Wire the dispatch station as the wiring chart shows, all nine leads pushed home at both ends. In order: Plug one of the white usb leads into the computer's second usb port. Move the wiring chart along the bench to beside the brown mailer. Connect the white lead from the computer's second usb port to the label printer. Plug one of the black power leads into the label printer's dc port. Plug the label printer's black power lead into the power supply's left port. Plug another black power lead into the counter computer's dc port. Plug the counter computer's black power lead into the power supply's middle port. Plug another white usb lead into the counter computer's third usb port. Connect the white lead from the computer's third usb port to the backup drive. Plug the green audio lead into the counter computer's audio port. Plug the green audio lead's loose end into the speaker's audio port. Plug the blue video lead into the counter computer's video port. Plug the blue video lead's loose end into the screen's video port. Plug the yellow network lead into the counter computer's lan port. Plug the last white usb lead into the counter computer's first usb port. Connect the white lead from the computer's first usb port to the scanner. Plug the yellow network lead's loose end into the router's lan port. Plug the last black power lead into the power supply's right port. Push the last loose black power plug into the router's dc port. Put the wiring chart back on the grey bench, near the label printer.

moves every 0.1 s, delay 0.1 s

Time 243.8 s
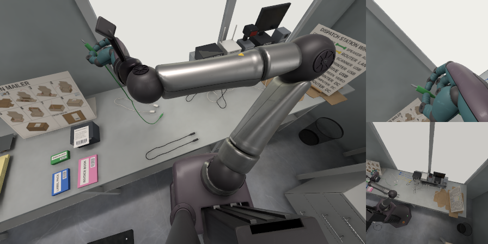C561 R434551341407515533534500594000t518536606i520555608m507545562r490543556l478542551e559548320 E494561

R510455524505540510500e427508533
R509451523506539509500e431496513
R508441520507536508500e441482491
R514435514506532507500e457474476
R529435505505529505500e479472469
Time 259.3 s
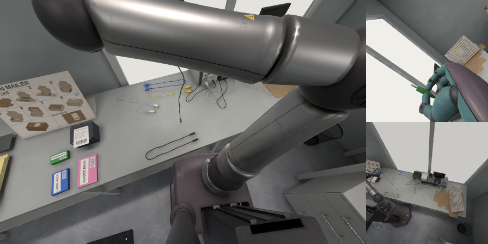C561 R490516351495501600600499505000t518536606i519556608m507545562r490543556l478542551e552528284 E494561

B489455500
B486445500
B485440500
B485440500
B486444500
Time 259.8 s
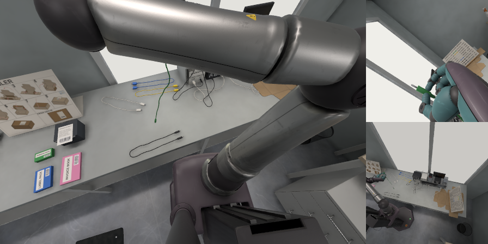C561 R490516351495501600600500505000t518536606i519556608m507545562r490543556l478542551e551529285 E494561

B488452499
B491464499
B495478500
B499491500
B502492500
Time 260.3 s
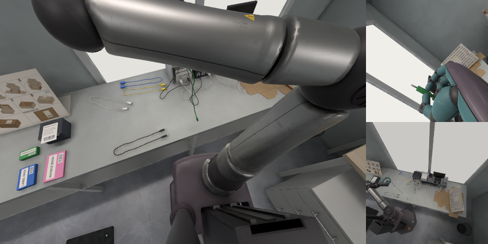C561 R489516351494501600600500506000t518536606i519556608m507545562r490543556l478542551e549529285 E494561

B505483500
B508470500
B511458500
B513449500
B514442500
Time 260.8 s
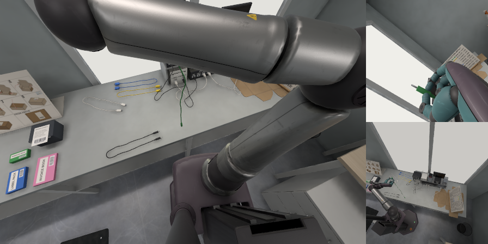C561 R490516351495502600600500505000t518536606i519556608m507545562r490543556l478542551e549529284 E494561

B516437500
B517433500
B518431500
B517432499
B516435499
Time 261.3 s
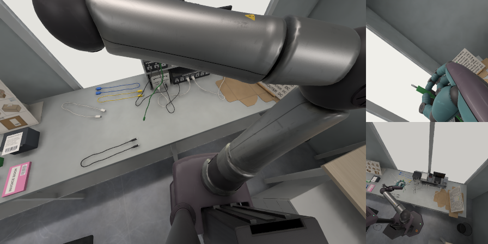C561 R490516351494501600600500506000t518536606i519556608m507545562r490543556l478542551e550529285 E494561

B515440500
B514446500
B512454500
B509464500
B506475500
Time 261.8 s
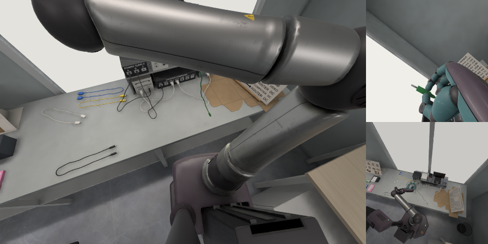C561 R490516351494502600600500506000t518536606i519556608m507545562r490543556l478542551e548529284 E494561

B504487500
hold
hold
hold
hold
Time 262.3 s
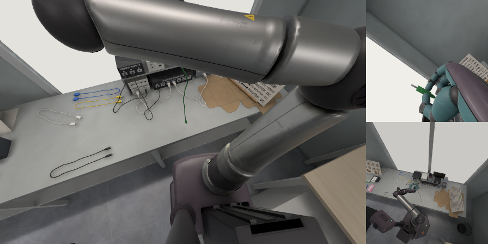C561 R490516351494501600600500506000t518536606i519556608m507545562r490543556l478542551e551529285 E494561

hold
hold
hold
hold
hold
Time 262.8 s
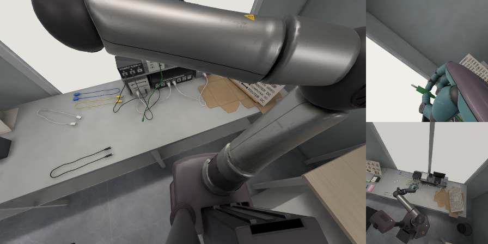C561 R490516351494501600600500506000t518536606i519556608m507545562r490543556l478542551e551529285 E494561

hold
hold
hold
hold
hold
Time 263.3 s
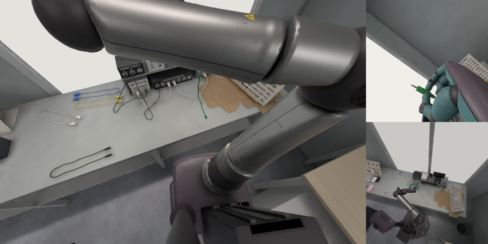C561 R490516351494501600600500506000t518536606i519556608m507545562r490543556l478542551e551529285 E494561

hold
hold
hold
hold
hold
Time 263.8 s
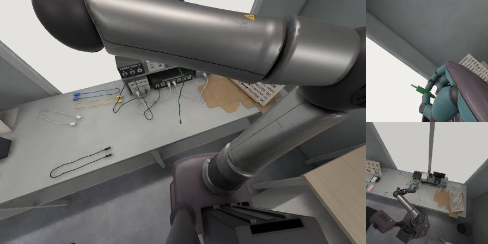C561 R490516351494501600600500506000t518536606i519556608m507545562r490543556l478542551e551529285 E494561

hold
hold
hold
hold
Rt501505498i501493496
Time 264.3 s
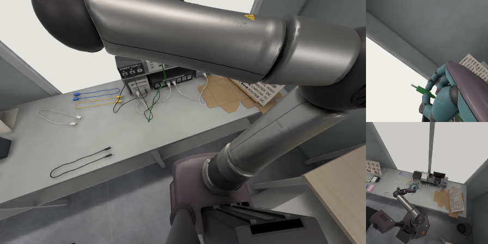C561 R490516351494501600600500506000t518536606i519556608m507545562r490543556l478542551e551529285 E494561

hold
hold
hold
hold
hold
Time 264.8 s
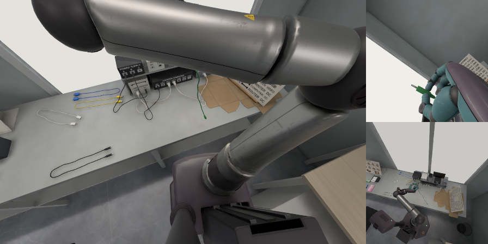C561 R490516351494501600600500506000t518535606i519555608m507545562r490543556l478542551e551529285 E494561

hold
hold
hold
hold
hold
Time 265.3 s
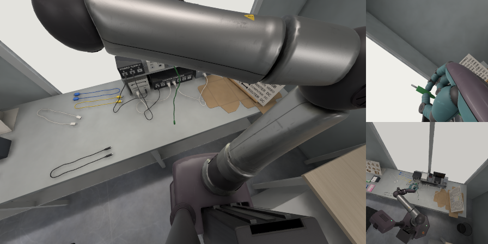C561 R490516351494501600600500506000t518535606i519555608m507545562r490543556l478542551e551529285 E494561

hold
hold
hold
hold
hold
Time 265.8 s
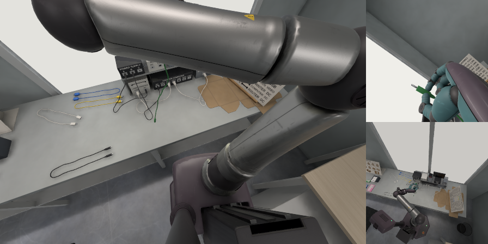C561 R490516351494501600600500506000t518535606i519555608m507545562r490543556l478542551e551529285 E494561

hold
hold
hold
hold
hold
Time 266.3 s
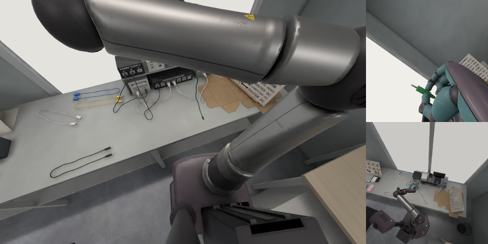C561 R490516351494501600600500506000t518535606i519555608m507545562r490543556l478542551e551529285 E494561

hold
R510508510497497500500
R519518523494493500500
R531529539491488499500
R539537549489485499500
